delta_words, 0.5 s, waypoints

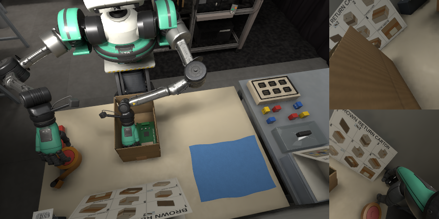R -348 644 208, 0 100 -1, 17 -1 -98, 40, tips 15 20 124, 21 74 126, 4 74 125, -12 74 122, -28 76 109. L -169 867 311, 1 100 -1, -12 1 99, 11, tips 15 -34 124, 20 -60 125, 4 -60 125, -13 -59 121, -27 -57 109. Base. Camera 1711, 0 86 51, 100 0 0

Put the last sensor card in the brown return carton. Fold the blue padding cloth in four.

R right 0 tipaway 0 open 1t500500500i500500500m500499500r500500500l500500500 L down 6 tipaway 0 close 11t502477491i500514495m500504499r500503499l500500500 B500500500
